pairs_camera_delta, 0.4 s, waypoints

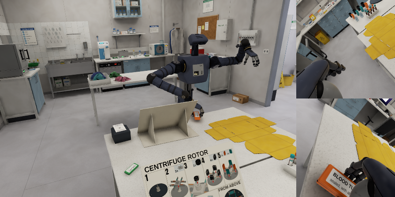R 418 144 1581, 6 94 34, 99 -3 -11, 41, tips 16 20 124, 21 75 125, 4 75 125, -13 74 122, -27 73 109. L 951 -319 1716, 5 94 34, -35 -30 89, 96, tips 15 12 123, 21 -106 124, 4 -106 125, -13 -107 122, -28 -104 102. Base. Camera 726, -5 -94 -34

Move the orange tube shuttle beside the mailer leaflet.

R: position x=-41 y=+1 z=-8 rotation rx=+0.9 ry=+16.6 rz=+5.8 grip=-15 thumb thumb_x=-2 thumb_y=+20 thumb_z=-5 index index_x=+1 index_y=-11 index_z=-2 middle middle_x=+0 middle_y=-5 middle_z=-1 ring ring_x=+0 ring_y=-3 ring_z=-1 little little_x=+0 little_y=-1 little_z=+0 | L: position x=+0 y=+0 z=+0 thumb thumb_x=+0 thumb_y=+0 thumb_z=+0 | base forward=+0 left=+0 turn_left=+0.0
